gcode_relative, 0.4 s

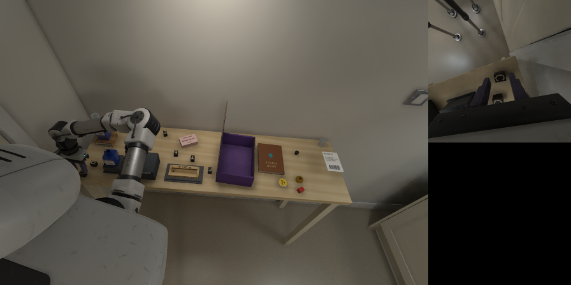R 494 399 47, -18 -2 -98, -9 100 -1, 40. Base. Camera 138 -285 927, 62 13 -78, 27 -96 6

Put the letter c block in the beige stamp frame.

G91 G1 X-0.3 Y0.4 Z-18.9 A0.0 B0.1 C0.7 S40.1
